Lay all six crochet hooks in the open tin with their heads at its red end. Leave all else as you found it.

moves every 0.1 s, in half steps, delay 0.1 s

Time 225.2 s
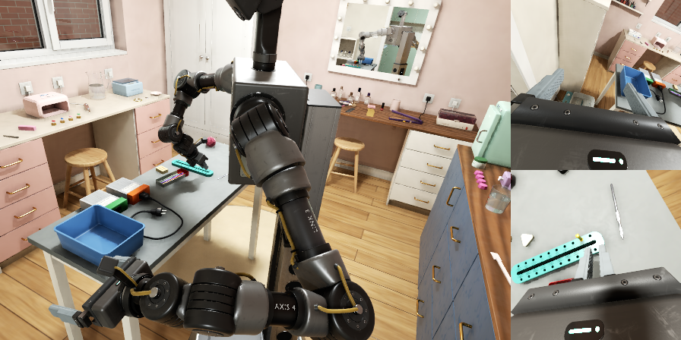C527 R459689605539577551580500440012e438587603 L431625356413531537537491593110e550620344

R600506533505502496500
R587508528505502496500
R562510520503502497500
R540510513
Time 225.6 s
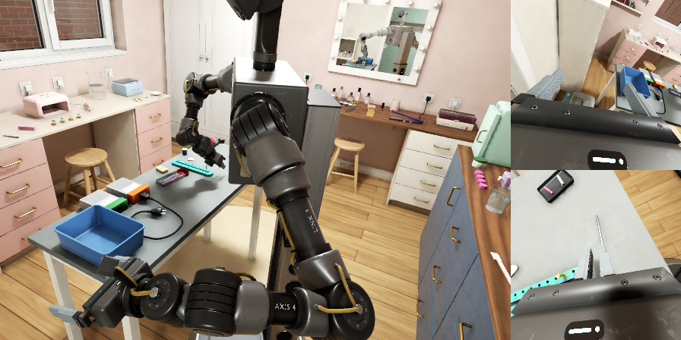C527 R479690611541574553579500439012e446590609 L431625356413531537537491593110e550620344

R521506509
R508504503
hold
R500500500
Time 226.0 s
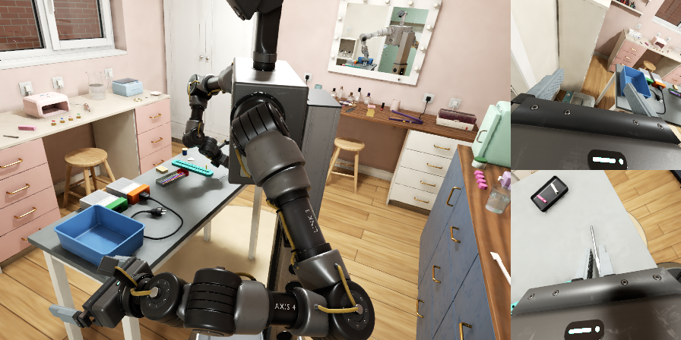C527 R484691613542573553579500438012e449592611 L431625356413531537537491593110e550620344

hold
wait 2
R502510506502500499517
R505522512
R505532515500500500500
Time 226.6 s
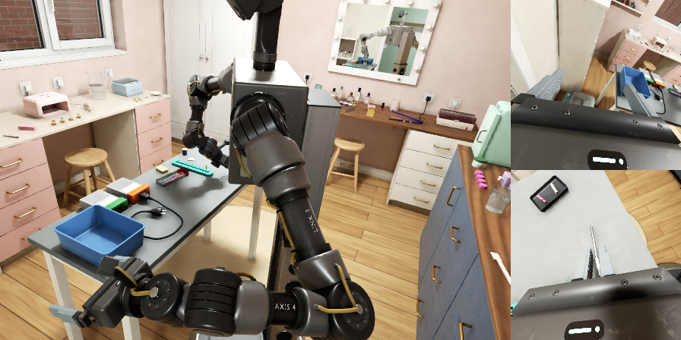C527 R485692613542573554579500438018e449592610 L431625356413531537537491593110e550620344

R503536513e518524503
R503534510e520524504
R504528507e517522501
R501520504e508512501
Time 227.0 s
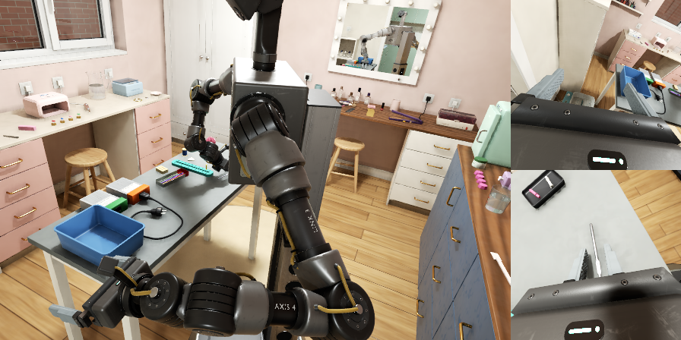C527 R486699616542573554579500438029e451596610 L431625356413531537537491593110e550620344

R498512501
hold
hold
hold
